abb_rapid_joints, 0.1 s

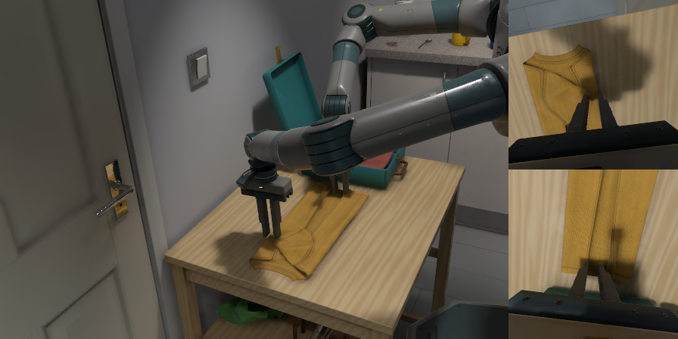R joints 85 24 -120 107 -102 61 12, 504 -95 27, -5 1 -100, 96 -26 -5, 23. L joints 77 26 -103 78 84 -71 -51, 657 167 30, -5 1 -100, 96 -26 -5, 22. Torso joints 753. Base. Camera 343 1317 858, 26 -85 -47, -96 -25 -7
T_ROB_R: MoveAbsJ [85.0,24.0,-119.9,106.8,-102.2,60.6,11.6], vmax, fine, tool0;
T_ROB_R: g_MoveTo 23.2;
T_ROB_L: MoveAbsJ [77.4,26.2,-103.3,78.0,84.1,-71.5,-51.0], vmax, fine, tool0;
T_ROB_L: g_MoveTo 21.9;
Set_torso [753.2];
Set_base [0.0,0.0,0.0];

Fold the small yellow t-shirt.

T_ROB_R: MoveAbsJ [86.0,24.1,-119.9,107.2,-104.0,61.2,12.7], vmax, fine, tool0;
T_ROB_R: g_MoveTo 24.7;
T_ROB_L: MoveAbsJ [77.9,26.3,-102.8,78.2,82.8,-70.3,-50.6], vmax, fine, tool0;
T_ROB_L: g_MoveTo 24.2;
